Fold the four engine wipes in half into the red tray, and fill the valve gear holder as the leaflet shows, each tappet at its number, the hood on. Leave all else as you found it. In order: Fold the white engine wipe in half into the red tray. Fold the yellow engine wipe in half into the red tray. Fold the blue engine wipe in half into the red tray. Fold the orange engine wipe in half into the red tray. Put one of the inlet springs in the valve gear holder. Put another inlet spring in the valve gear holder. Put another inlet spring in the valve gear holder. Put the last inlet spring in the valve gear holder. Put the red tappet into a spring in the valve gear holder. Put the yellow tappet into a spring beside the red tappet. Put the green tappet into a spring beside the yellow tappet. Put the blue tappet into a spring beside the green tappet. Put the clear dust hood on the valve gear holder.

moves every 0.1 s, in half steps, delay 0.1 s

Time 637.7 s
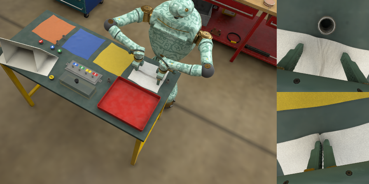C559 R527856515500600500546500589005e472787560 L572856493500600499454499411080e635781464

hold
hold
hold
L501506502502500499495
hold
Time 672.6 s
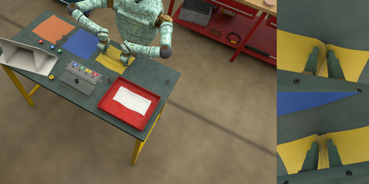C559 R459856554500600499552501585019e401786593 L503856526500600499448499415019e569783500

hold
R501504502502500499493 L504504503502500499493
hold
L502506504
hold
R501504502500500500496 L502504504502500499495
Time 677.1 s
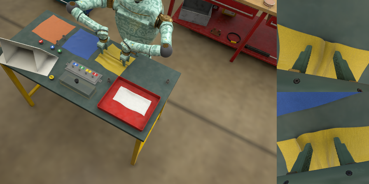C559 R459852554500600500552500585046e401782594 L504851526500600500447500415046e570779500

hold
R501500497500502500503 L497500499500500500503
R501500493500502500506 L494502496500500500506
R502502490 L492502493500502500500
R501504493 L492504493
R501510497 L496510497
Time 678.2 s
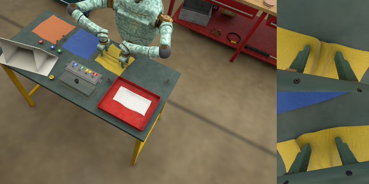C559 R460856552500600500554500584052e402785592 L502855525500600500447500415052e568783500

L501506502
hold
hold
R501504502502500499494 L501506502502500499494
hold
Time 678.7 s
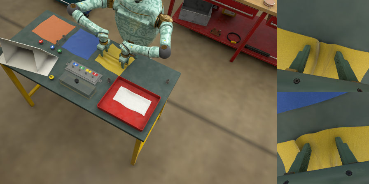C559 R460856552500600500554500584052e402785592 L502856525500600499447499415052e568783500

hold
hold
R501504502500500500494 L502506504502500499494
hold
hold
hold
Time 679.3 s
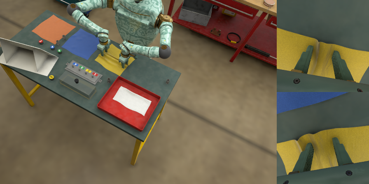C559 R460856551499600499554501584041e402785592 L502856525500600499447499415041e568783500

R501504502501500497494 L502504504504500498494
hold
hold
hold
R501504502500500500494 L502506504502500499493
hold
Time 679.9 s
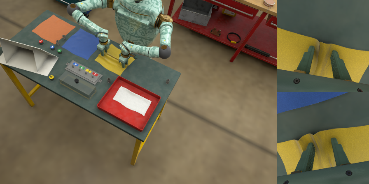C559 R460856551500600499553500584035e402786592 L502856525500600499447499415035e568783500

R501504502502500499500
hold
R501504502502500499493 L503506505502500499494
hold
hold
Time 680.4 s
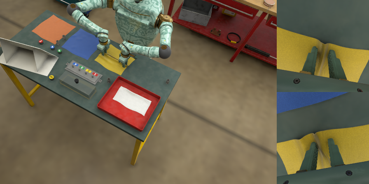C559 R459856551500600500553500584023e402785592 L502856524500600499447499415023e568783500

hold
R504504503500500500494 L502504504504500498494
hold
hold
hold
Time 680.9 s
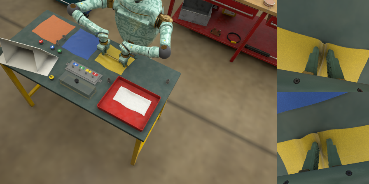C559 R459856551499600500553501585017e402785592 L502856525500600499447499415018e568783500

R502504504501500497494 L502506504502500499494
hold
hold
hold
R502504504502500499495 L503506505502500499496
hold
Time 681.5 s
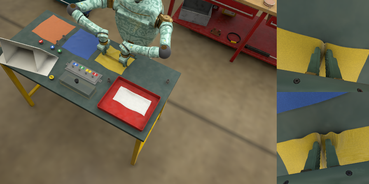C559 R459856551500600499553501585013e402786592 L502856524500600499447499415012e568783500

hold
hold
L503506505502500499495
hold
L502504504
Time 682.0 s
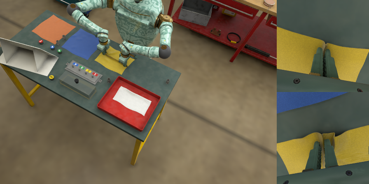C559 R460856551500600500553500585009e402786592 L502856525500600499447499415003e568783500

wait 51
R502498504 L502498504
R502490504 L502490504
R501480502500500500495 L501480502
R500474500 L501474502
R500472500 L500472500
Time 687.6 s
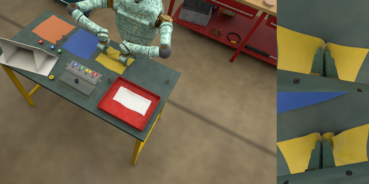C559 R460854552500600500553500585003e402784592 L502854525500600500447500415003e568782500

R500474500 L500472500
R500474500 L500472500
R501474502 L501474502
R501476502 L499476503
R501482502 L498482501
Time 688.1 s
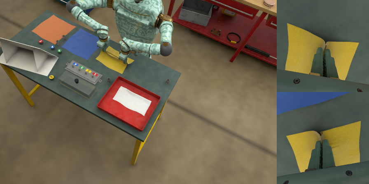C559 R460847552500600500553500585003e402779593 L502847525501600500447500415003e569777501

R500490500 L500490500
hold
L501500502501500502500
L501500502
hold
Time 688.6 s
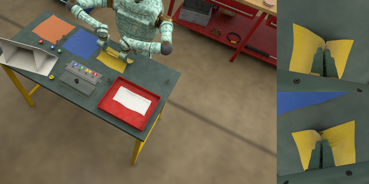C559 R460845552500600500553500585003e402777593 L502844525500600500447500415003e569775501

hold
R501500502500500500528
hold
hold
hold
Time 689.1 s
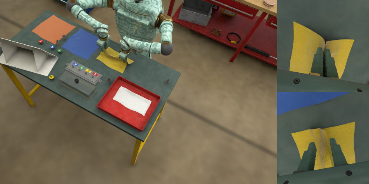C559 R460845552500600500553500585031e402777593 L502844525500600500447500415003e569775501

R500496500500500500540
R500490500500500500540
R500488500500500500516
hold
hold
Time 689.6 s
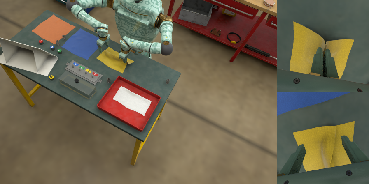C559 R460843551500600500553500585076e402776594 L502844525500600500447500415003e569775501

hold
R498502496500500500494
R495502489500500500481 L500500500
R489506483
R488508479500500500487 L500500500
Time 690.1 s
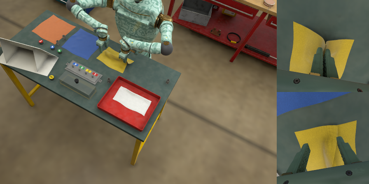C559 R459843550500600500553500585057e402777593 L502844525500600500447500415003e569775501

R487510478 L500502500
R488512479498500501487 L499504498
R488516481 L497504499
R489516483500500500488 L497506499
R490516485 L497506499
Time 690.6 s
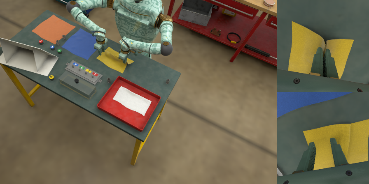C559 R455847544500600500553500585020e402780592 L501845525500600500447500415003e569776501

R491518487498500501493 L497508499
R494520487 L497514499
R495522489 L496520497
R496524493 L496520497
R498524496500500500500 L496516497
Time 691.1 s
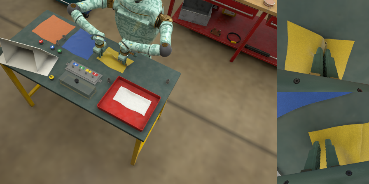C559 R453853540500600500553500585012e403784591 L500849524500600500447500415003e568778501

R500520500 L499508498
R501512502500500500503 L500504500
R501506502 L500502500
R500506500500500500495
hold
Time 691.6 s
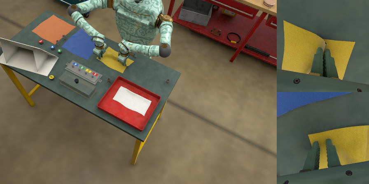C559 R453856540500600500553500585012e403787590 L500851523500600500447500415003e567780500

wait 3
R499504498 L499500498
R496504493 L498500496
R491506487 L497502495
R488506479 L496504491
R486506476 L495504489
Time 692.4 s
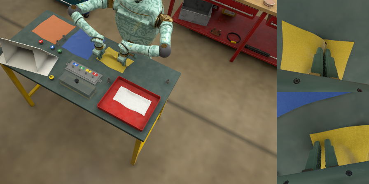C559 R452856538500600500553500585010e403787590 L499852523500600500447500415003e567781500

R485506474 L495504489
R484506472 L493504490
R482506473 L493504490
R483506475 L495504489
R483506475 L495504489
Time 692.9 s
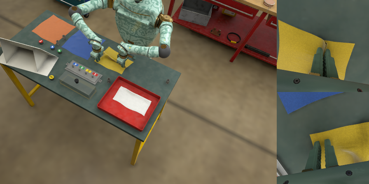C559 R449856532501600501553499585010e405788588 L498853520500600500447500415003e566782500

R484506472 L495506489
R484506472 L495506489
R484506472 L495504489
R482506473 L495504489
R483506475 L494504487
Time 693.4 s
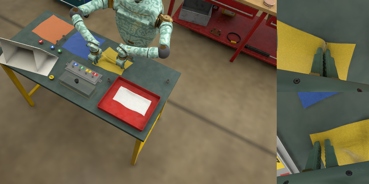C559 R445856525501600501553499585010e407789585 L497854517500600500447500415003e566783500

R483506475 L494504487
R485506474 L495504489
R486506476 L496506491
R488506481 L496506493
R491506487 L497504495
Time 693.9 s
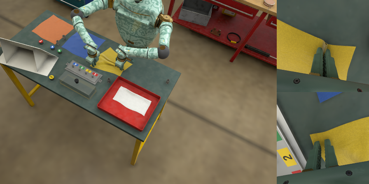C559 R442856519501600501553499585010e409790582 L495855514500600501447500415003e565784500

R494506492
L498502496
hold
R496506497 L499502498
R496504497498500501503
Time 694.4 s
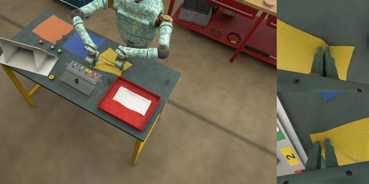C559 R441856518500600500553499585010e410790582 L495855514500600501447500415003e565785500

R496494497
R497482499500500500509
R503466505
R508460512500500500514
R514460524
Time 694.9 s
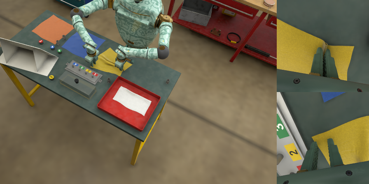C559 R441851518500600500553500585034e409788582 L495855514500600501447501415003e565785500

R520466535500500500514
R525474541
R527480545500500500512
R527488545
R527496545502500499513
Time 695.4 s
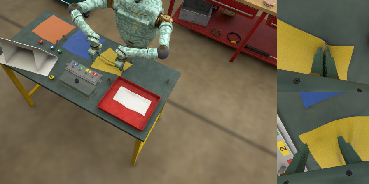C559 R447844529500600499553501585061e406781587 L495855514500600501447501415003e565785500

R527500545
R524500544503500501506
R520500537
R515500526
R507500514
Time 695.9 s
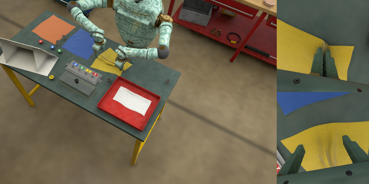C559 R453844540500600500553500585080e404779591 L495855514500600501447500415003e565785500

hold
hold
hold
R501510502500502500496
R501524502500502500492
R501532502500504500500
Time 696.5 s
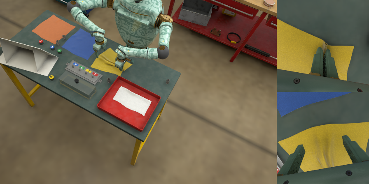C559 R454845541500600500554500584078e403779591 L495855514500600501447500415003e565785500

R502534504500504500496
R502532504
R500528504500502500500
R499520503
R500514500
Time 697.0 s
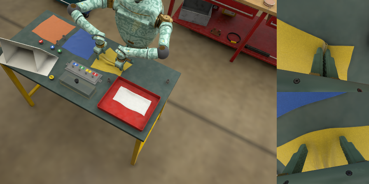C559 R454854542500600501556500583068e403785590 L495855514500600501447500415003e565785500

R502512499
R500510500
R500506500
R500506500
hold
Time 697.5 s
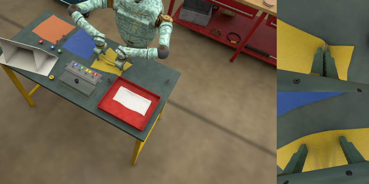C559 R454856541500600500556500583068e403786590 L495855514500600500447500415003e565785500

R500506500500500500494
hold
hold
hold
R501506502501500497493
hold
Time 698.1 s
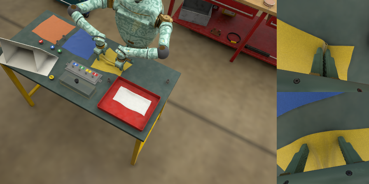C559 R454856541499600500556501583063e403786590 L495855514500600500447500415003e565785500

R501506502500500500493
hold
R501506502502500499494
hold
R499506503502500499493
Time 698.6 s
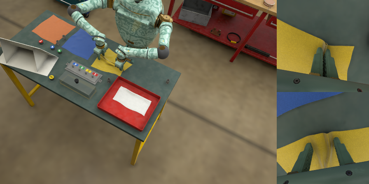C559 R454856541500600500556501583044e403787590 L495855514500600501447500415003e565785500

hold
R501506502500500500493
hold
R501506502502500499493
hold
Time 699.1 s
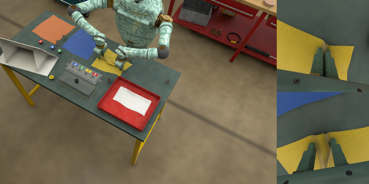C559 R454856541499600499556501583031e403787590 L495855514500600501447500415003e565785500

R499506503502500499494
hold
R501506502500500500493
hold
R501506502502500499495
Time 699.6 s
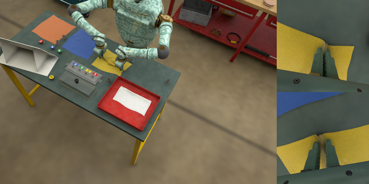C559 R454856541500600500556501583013e403787590 L495855514500600501447500415003e565785500

hold
R499506503500500500495
hold
hold
hold
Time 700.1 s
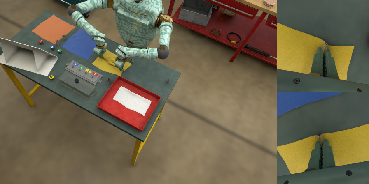C559 R454856541500600499556501583003e403787590 L495855514500600501447500415003e565785500

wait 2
R501498502 L500494500
R501488502 L500486500
R500474500 L500474500
R501462502 L501464502
R501456502 L501458502
R500454500 L498456501
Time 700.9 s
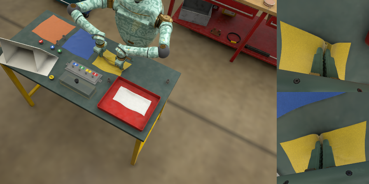C559 R454851541500600500556500583003e403783591 L495850514500600500447500415003e565781501

R500454500 L498456501
R501454502 L501456502
R501452502 L501454502
R500452500 L500454500
R500454500 L500456500
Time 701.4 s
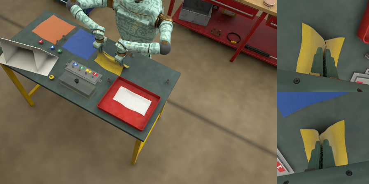C559 R454839542500600500556500583003e403775592 L495838514500600500447500415003e566773502

R500456500502498499500 L501456502
R500454500502496499500 L500454504500498500500
R499454498500494500500 L502454504500496500500
R498454496498492501500 L503454505500494500500
R498454496500492500500 L504454509500494500500
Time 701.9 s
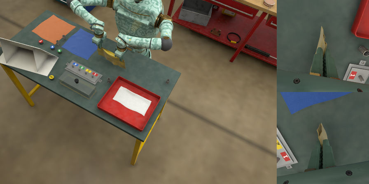C559 R454826541500600500554500584003e404767594 L495826514500600500448500415003e567766503

R496456497500492500500 L507458510500496500500
R496460496500492500500 L506460508500496500500
R496470497500494500500 L504468507500496500500
R499480498 L503478505
R499488498500498500500
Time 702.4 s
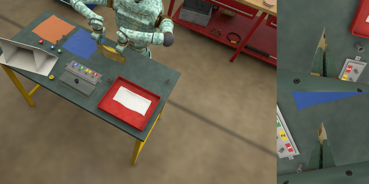C559 R453815540500600500548500588003e406762595 L496815516500600500452500412003e569758506

R500496500
hold
hold
L501498502
hold
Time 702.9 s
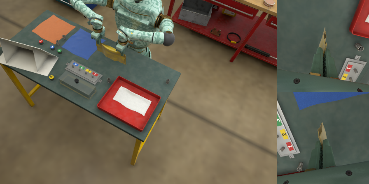C559 R453814540500600500547500588003e406761595 L497814516500600500452500412003e569758506

L501500502500498500500
hold
hold
L500498500
B500501500
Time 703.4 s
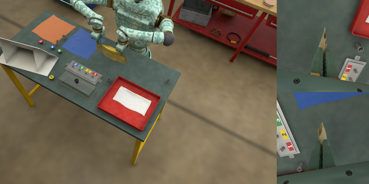C559 R453814540500600500547500588003e406761595 L497814517500600500453500412003e569758506

B501506500
B502516500
B502528500
B503538501
B504546501
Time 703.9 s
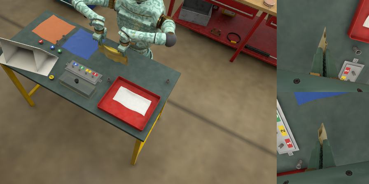C559 R458814536500600500547500588003e412761591 L502814513501600500453500412003e574757503

B505553501
B505558500
B505561500
B505563501
B506561501
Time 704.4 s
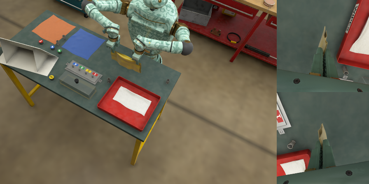C559 R484814520500600500547500588003e437761575 L527814497500600500453500412003e600757487

B506558501
B505554501
B504548501
L500498504500500500500 B503540500
B502530500
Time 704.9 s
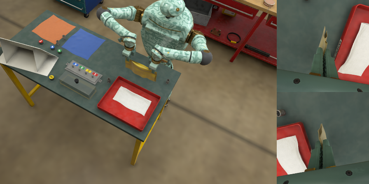C559 R510814503500600500547500588003e463761558 L554814479500600500453500412003e626758470

B502519501
hold
hold
hold
hold
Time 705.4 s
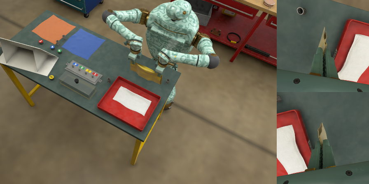C559 R518814498500600500546500589003e471761552 L562814475500600500453500412003e634758465

hold
hold
hold
hold
hold
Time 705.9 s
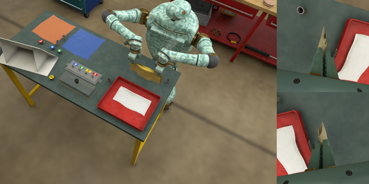C559 R518814498500600500546500589003e470761553 L562814475500600500453500412003e634758465

hold
hold
hold
hold
hold
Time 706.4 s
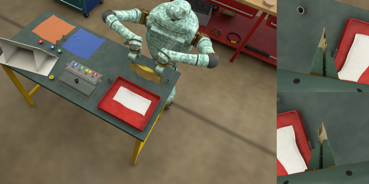C559 R518814498500600500546500589003e470761553 L562814475500600500453500412003e634758465

hold
R496500493496500502500 L498500492496500502500
R490500485493500504500 L495504480493500504500
R485502474487500506500 L489506470487500506500
R480502463482500509500 L486508458482500509500
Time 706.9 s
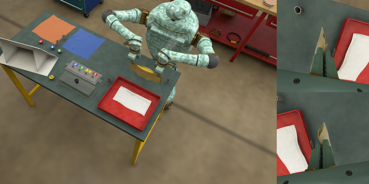C559 R517814496499600498547503588003e470762552 L561814473499600498453497412003e634758465

R475502454480500510500 L481508449480500510500
R470502448481500512500 L478508442480500510500
R467504443483500511500 L474508439482500509500
R466504441484500508500 L472508438484500508500
R467504443486500507500 L472506438486500507500
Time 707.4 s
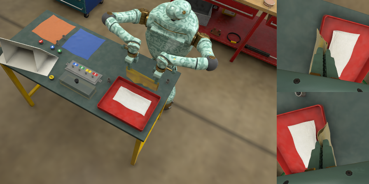C559 R510815483490598482546521586003e471765550 L555816459490598482454480414003e633762463

R467504443487500509500 L472506438486500507500
R466504441487500509500 L471506436484500508500
R464504440487500509500 L471504436484500508500
R464504440484500508500 L469502437485500505500
R464504440484500508500 L469504437485500505500
